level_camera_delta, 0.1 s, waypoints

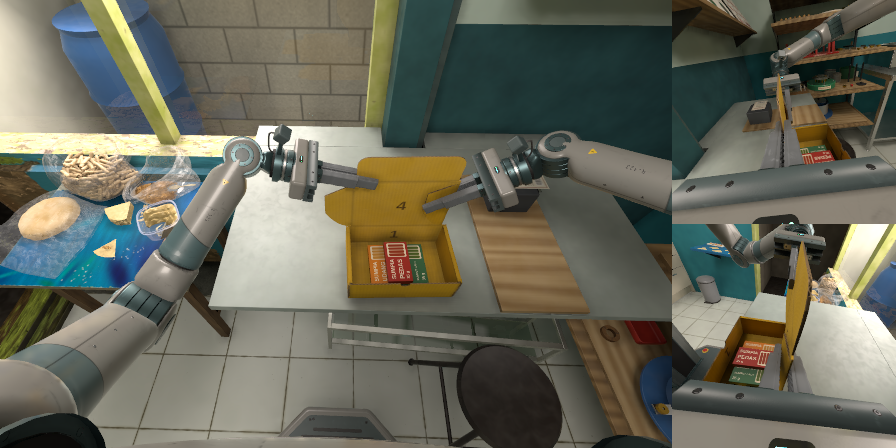R 208 543 461, -84 54 -2, -2 0 100, 11. L 73 473 464, 97 26 1, 1 0 -100, 3. Base. Head 2 53. Camera 704, 0 80 60, 100 0 0

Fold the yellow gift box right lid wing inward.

R500500500500500501489 L500500501500500501527 B500500500 E501499
